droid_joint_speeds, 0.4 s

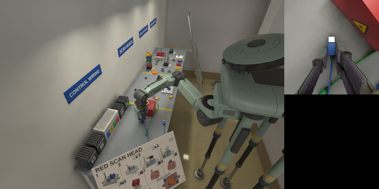R joints 55 99 -80 119 97 -96 -72, 657 19 870, 7 -7 -100, -70 -71 1, 16. Torso joints 602. Base. Camera 376 703 1672, 29 -74 -61, -95 -32 -5

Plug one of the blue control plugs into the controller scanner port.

[0.00, 0.07, 0.09, -0.03, 0.09, -0.04, -0.02, 1.00, -0.001, 0.000, 0.000, 0.000]
